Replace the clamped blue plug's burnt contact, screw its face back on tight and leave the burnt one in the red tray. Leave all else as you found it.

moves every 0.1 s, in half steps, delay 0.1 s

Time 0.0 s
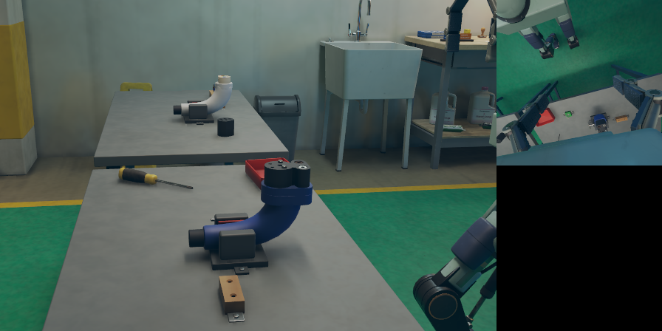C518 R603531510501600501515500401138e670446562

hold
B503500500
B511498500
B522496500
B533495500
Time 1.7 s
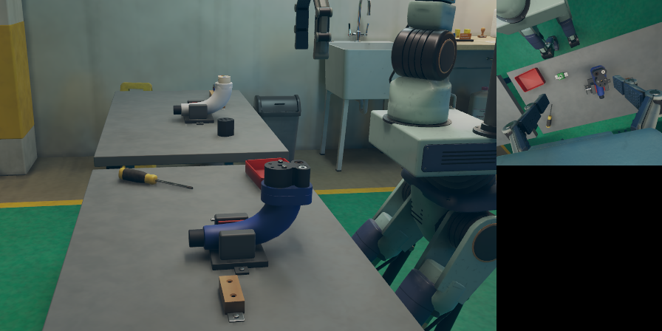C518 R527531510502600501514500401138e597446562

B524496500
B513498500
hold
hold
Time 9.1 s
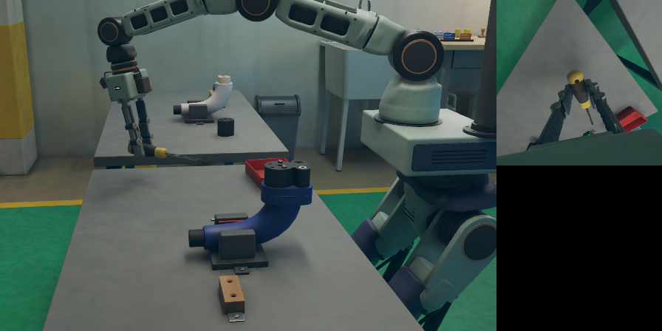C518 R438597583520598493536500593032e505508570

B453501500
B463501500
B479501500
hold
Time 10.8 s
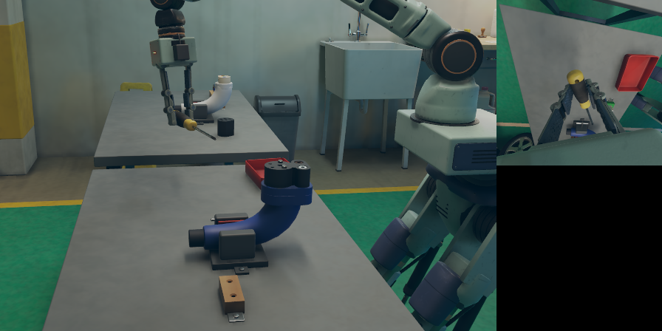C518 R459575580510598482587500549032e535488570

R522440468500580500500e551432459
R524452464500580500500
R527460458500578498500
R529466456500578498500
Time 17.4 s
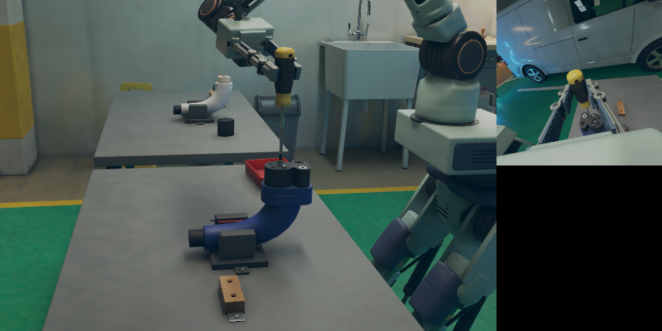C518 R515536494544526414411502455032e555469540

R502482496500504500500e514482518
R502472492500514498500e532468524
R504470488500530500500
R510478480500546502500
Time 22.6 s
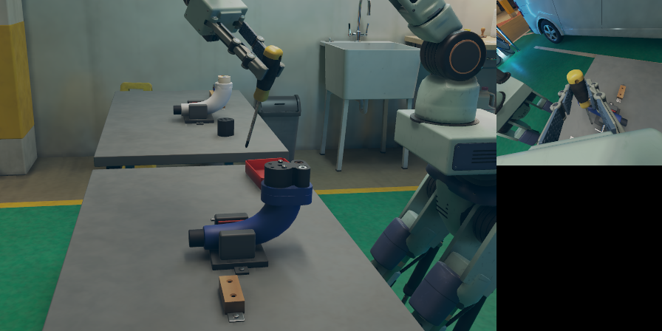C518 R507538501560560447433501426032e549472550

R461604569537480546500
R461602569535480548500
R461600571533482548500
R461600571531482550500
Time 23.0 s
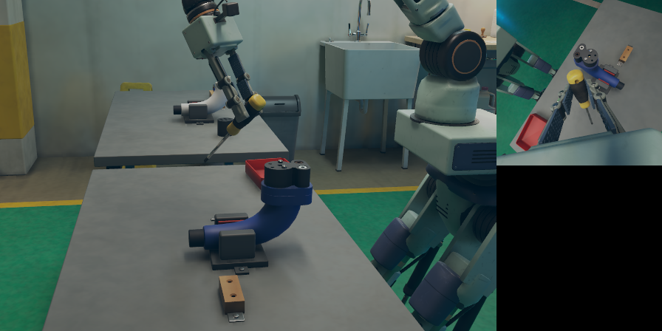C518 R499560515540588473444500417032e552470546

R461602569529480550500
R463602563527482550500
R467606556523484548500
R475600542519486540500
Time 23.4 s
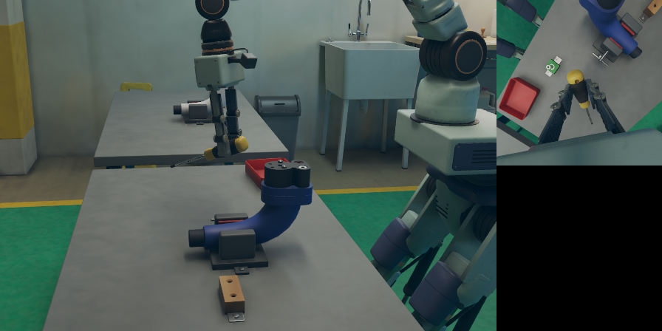C518 R490582530508600496455500410032e558466542

R484592530514488532500
R492574518510492522500
R496558510506496514500
R498546504
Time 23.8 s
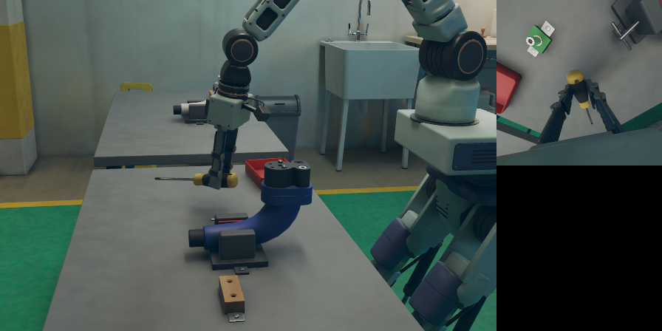C518 R486602536484599506464500407032e556469537

R502544500
R502542500
R502538500
R502522502
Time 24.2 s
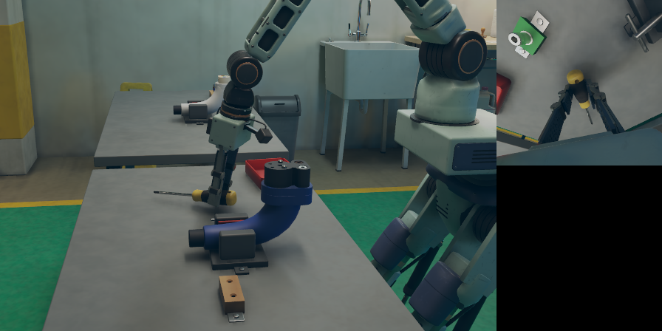C518 R485612537482598507464500407032e552474535

hold
R500502500
hold
hold
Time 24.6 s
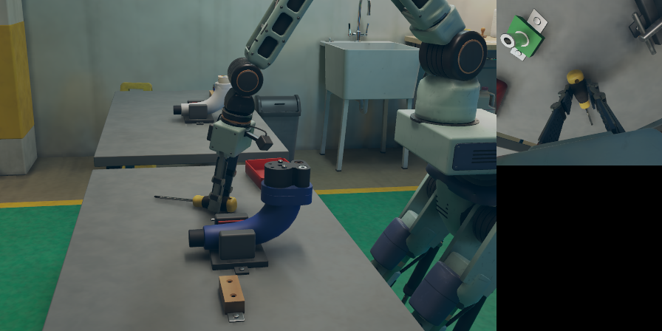C518 R486614537481598507464500407032e551476535

R500506500
R500508500
hold
hold
R500506500
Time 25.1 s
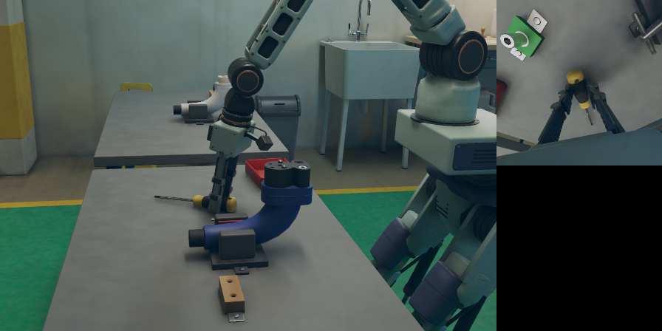C518 R486614537481598507464500407032e550476534

R500504500500500500524
hold
hold
hold
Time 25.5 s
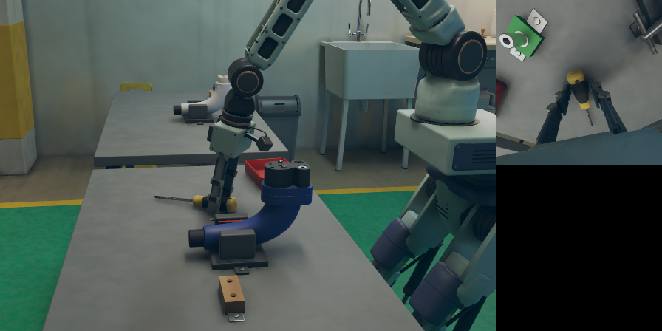C518 R486615537481598507464500407051e550476534

hold
hold
R500494500
R498472500
R500446500500502500500
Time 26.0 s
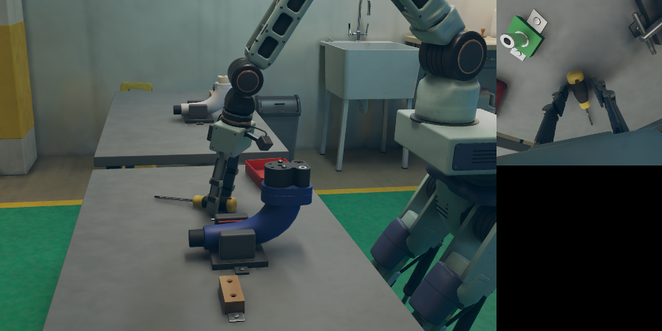C518 R486613537481598507464500407056e551475535

R504430496500510500500
R508422488498522498460
R512410476498542496460
R520402464498558494461
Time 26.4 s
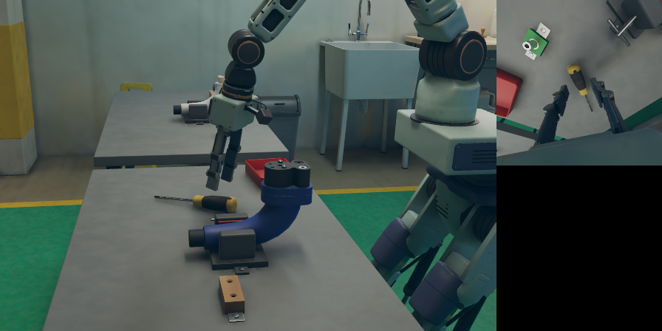C518 R487598535483598508453499412048e559468535

R533408442496572494500
R545420423494582494500
R553430411492588496500
R555436407492588496500
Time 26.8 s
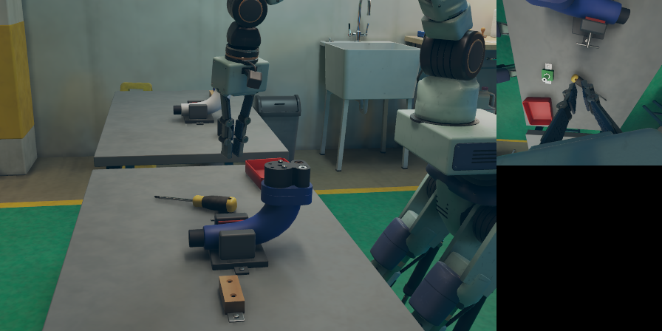C518 R495578522493599511414499450014e571463528

R555438405492588496500
R555440405490588498500
R555442405490588500500
R555450407490586502500
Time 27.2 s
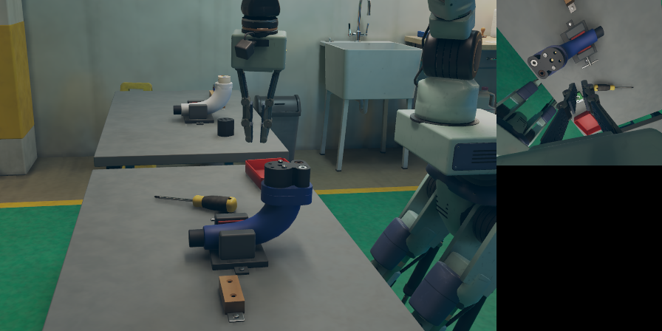C518 R507565502500600506401499513014e582461523

R547484419492580502500
R537520435494572504500
R523540458496552502500
R516540474496534502500
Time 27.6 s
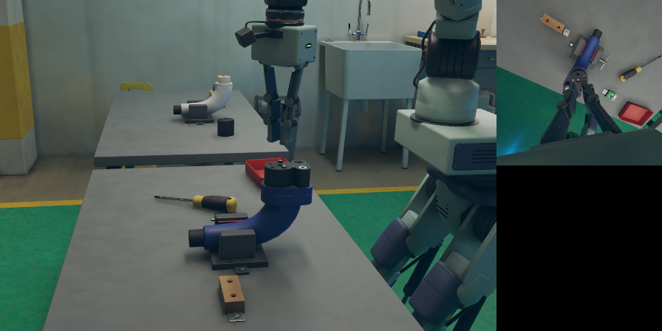C518 R516564486500600501423499564014e590460518

R506524490496516502500
hold
R500500502500500500500
hold
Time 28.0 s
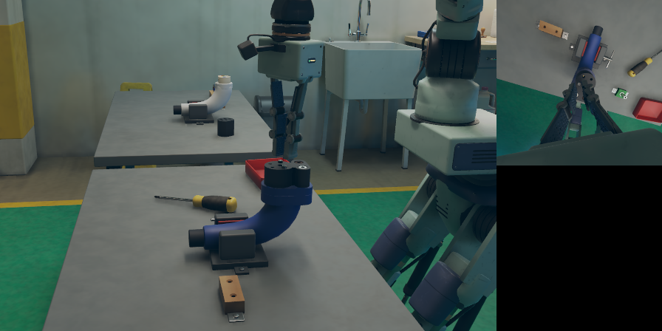C518 R518568484499600499431500572014e591461516

hold
hold
R500512500
R500522498500500498500
R500528498
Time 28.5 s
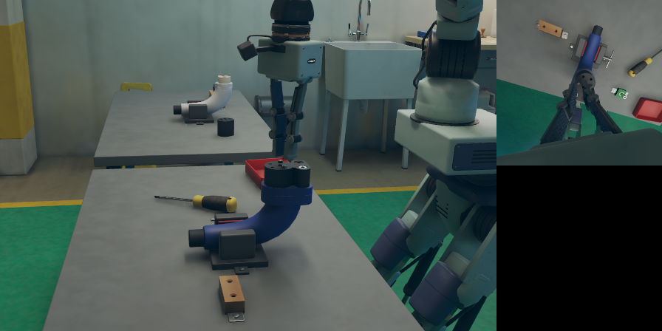C518 R518569484499600500431500572014e591462515

R498524500
R500514500
hold
hold
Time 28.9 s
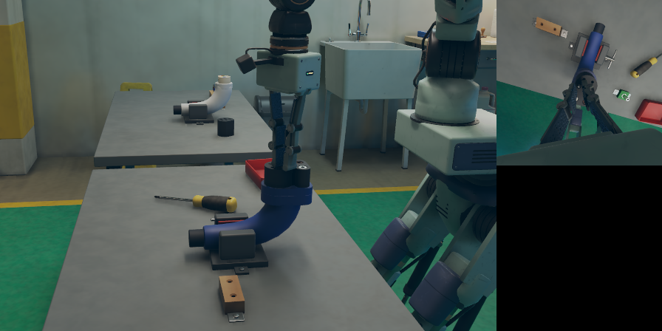C518 R518573484500600500431500572014e589463514

R500504498500452498493
R500502498500404498493
R500502500500386500486
R500502500500382500500
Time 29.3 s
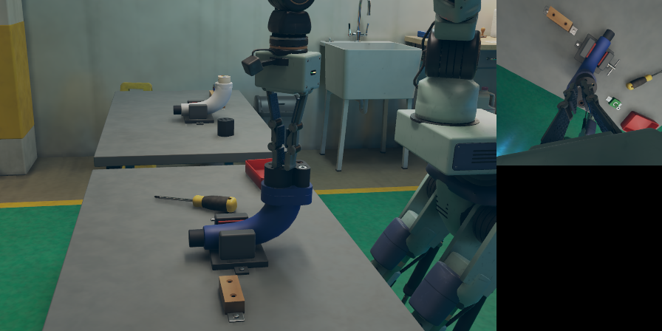C518 R518573484501600500410501544009e587462516

R500502500500382498500
R500502500500382498500
R500502500500384498500
R500502500500384498500
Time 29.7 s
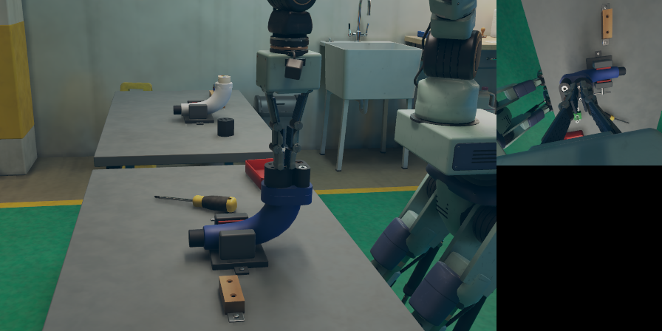C518 R518573484500600500409500459008e584461522

R500502500500384498500
R500502500500384500500
R500504500500384500500e488498514
R500504500500384498500
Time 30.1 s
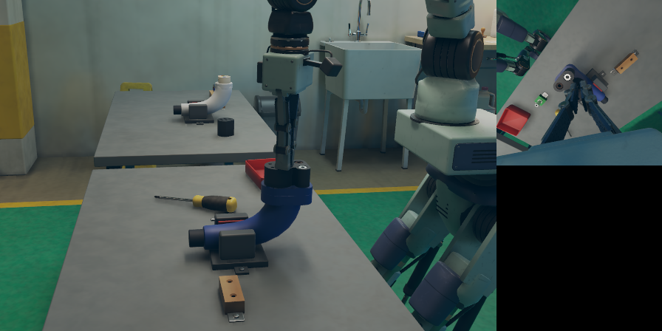C518 R518573484500600500473500404008e580459526

R500504500500384498500
R500504500500384498500
R500504500500382500500
R500504500500384500500
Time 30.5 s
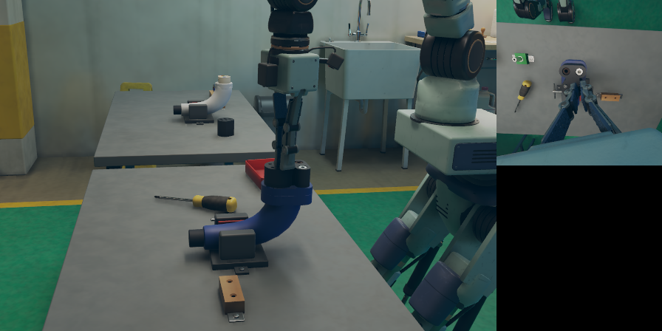C518 R518573484500600500556500417008e577459530

R500504500500384498500
R500504498502384498500
R500504498500384500500
R500504498500384500500
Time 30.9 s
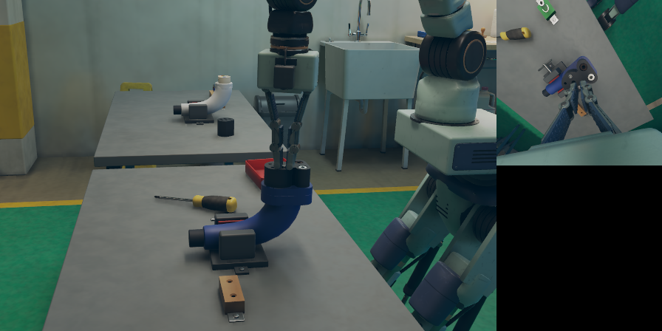C518 R518573484500600500599500489008e574459534

R502504498500384498500e486502514
R502504498500384498500
R502504498500384498500
R502504498498384498500
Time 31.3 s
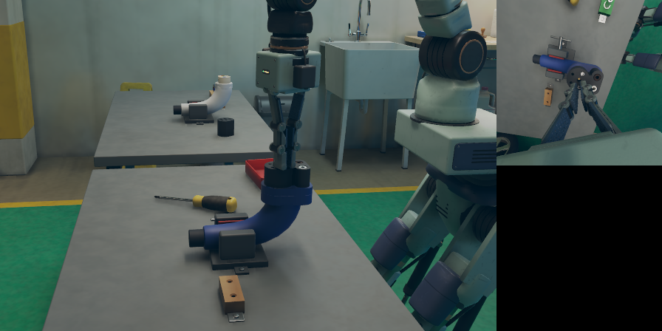C518 R517573484500600500572500569008e571459538

R502504498498382498500
R502504498498382498500
R502506498500384500500
R502506498500394500500
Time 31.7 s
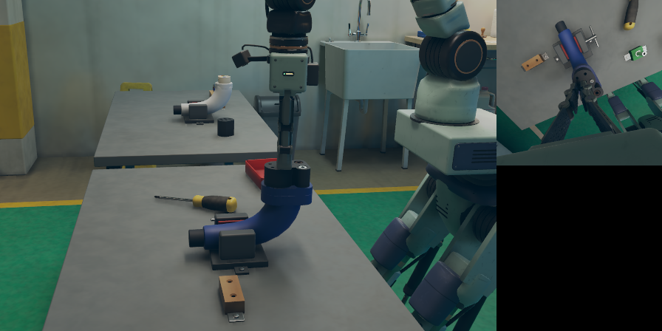C518 R517573484500600500492500600008e566460543

R502506498500432498500
hold
hold
hold
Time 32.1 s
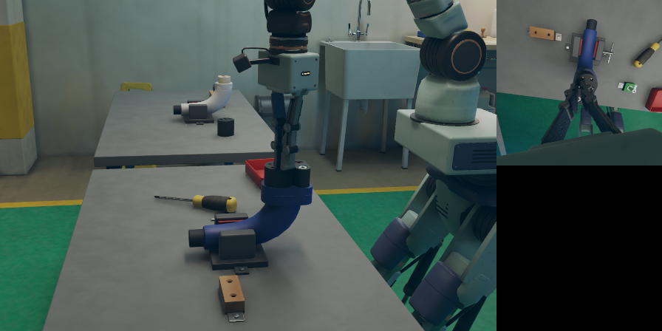C518 R517573484500600500444500583008e563462545

R502504500500546500510
R502504500500594500507e522492480
R502502500500614500500
R502504500500614500500
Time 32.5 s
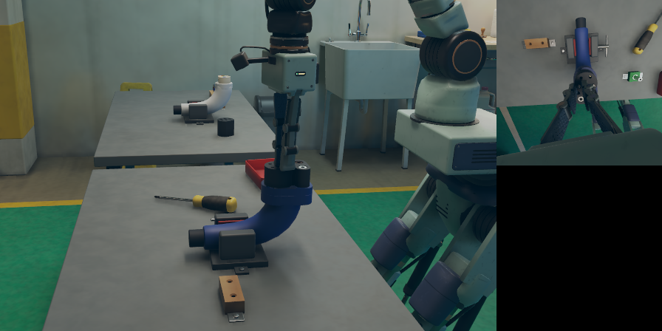C518 R517573484500600500474500597015e566461543

R500504500500612500500
R500502500500614500500
R500502500500614500500
R500502500500612500500
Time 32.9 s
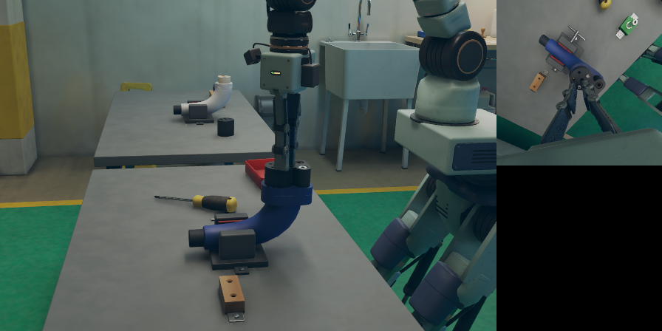C518 R518573484500600500556500583015e570460539

R500502500500612500500
R500502498500612500500
R500502498500612500500
R500502500500612502500
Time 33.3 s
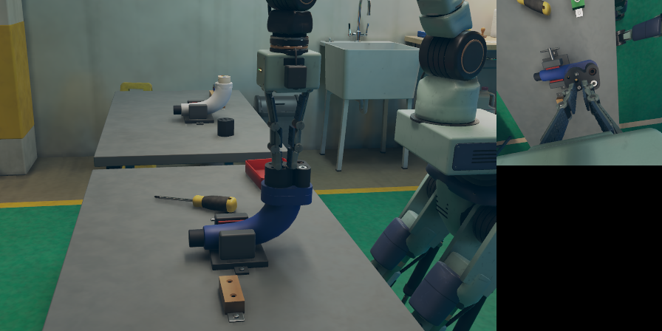C518 R518573484500600500599500514015e573459536

R500502500500612502500
R500502500500612500500
R498502498500612500500
R498502498500612500500
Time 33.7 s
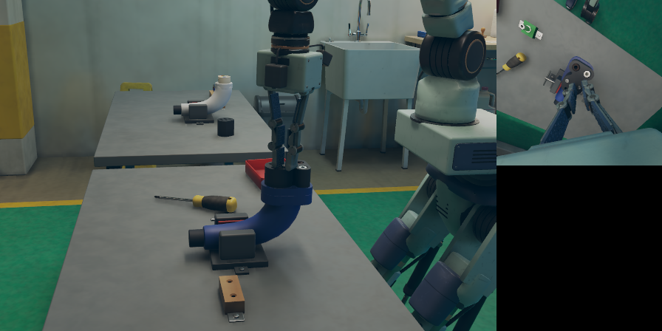C518 R518573484500600500576500435015e576459532

R500502500500612500500
R500502502500612502500e520502476
R500502502500612502500
R498502500500612500500
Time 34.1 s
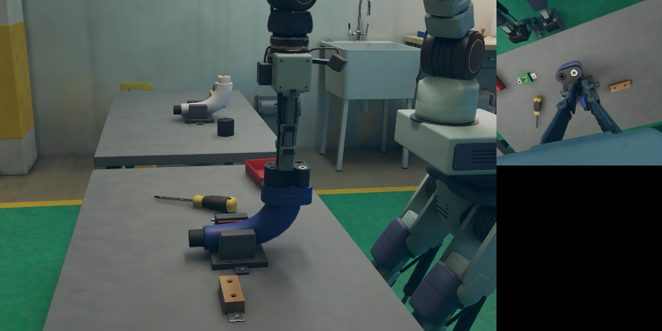C518 R518573484500600500503500400015e579459528

R498502500500614500500
R498502500500614500500
R500502500500612500500
R500502500500612502500
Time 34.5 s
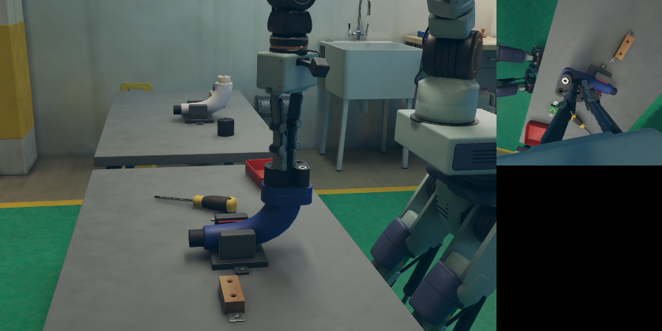C518 R518573484500600500427500432015e582460523

R500500500502612502500
R500500502500610500500
R500502500500612500500
R500502500500612500500
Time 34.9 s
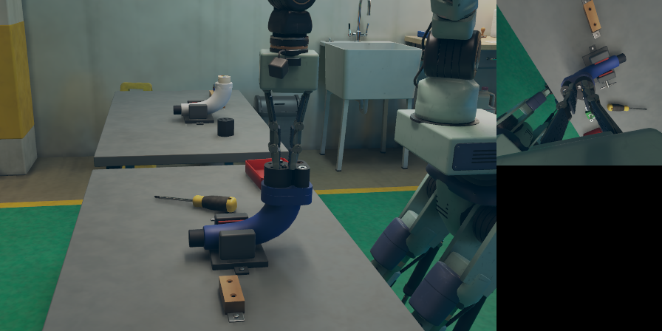C518 R518573484500600500400500509015e586461519

R500502500500612502500
R500502500500606502500
R500502500500564500500
hold
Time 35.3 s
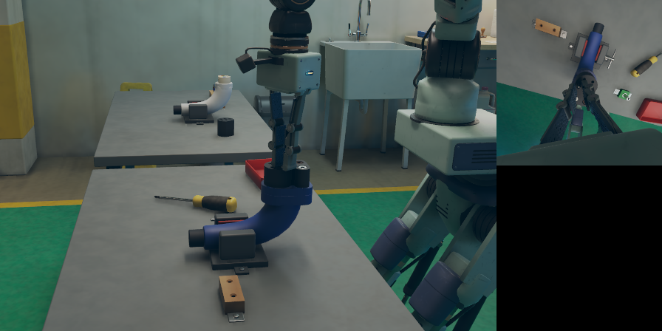C518 R518573484500600500439500579015e589463514

R500502500500504500500
R502502500500500500500
hold
R502502500500490500485
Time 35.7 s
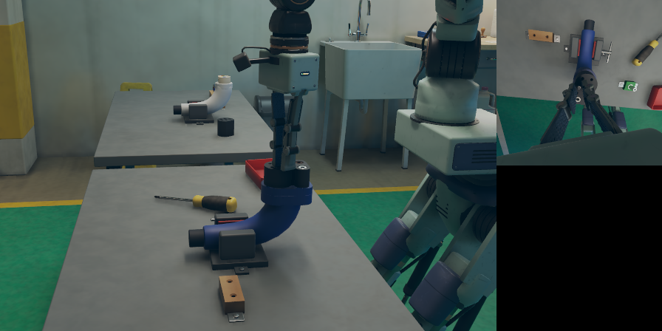C518 R517573484500600500448500585015e590464513

R502502500500450498500
R500502500500408498500
R500502500500388498500e486492520
R500502500500386500500
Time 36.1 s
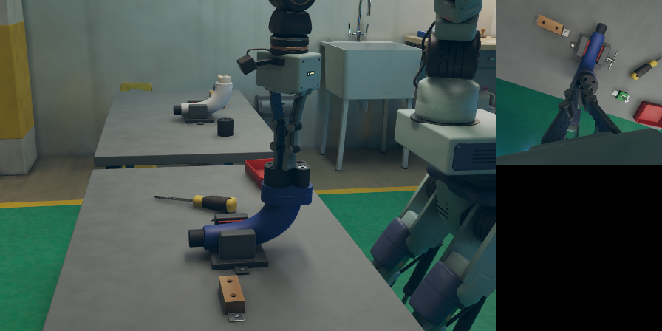C518 R518573484501600500421500561008e588463515

R500502500500384500500
R502502500500384498500
R502502500500386498500
R502502500500384498500
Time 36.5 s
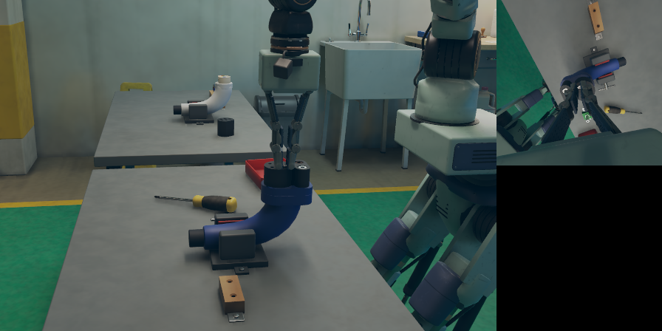C518 R518573484500600500402500480008e585461520

R502502500500384498500
R502502500502384498500
R502502500502384498500
R502502500500386498500
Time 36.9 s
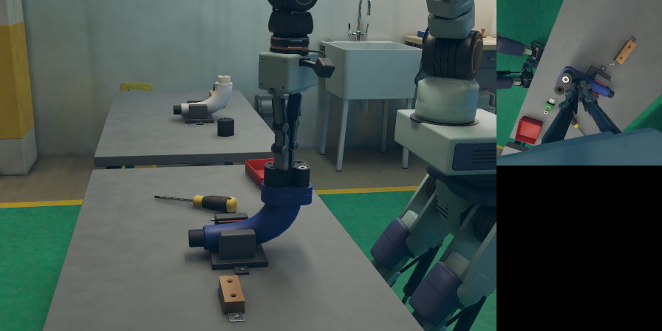C518 R518573484499600500452500412008e581460525

R502502500500384498500
R502502500500386498500
R502502502500386498500
R502502502502384498500
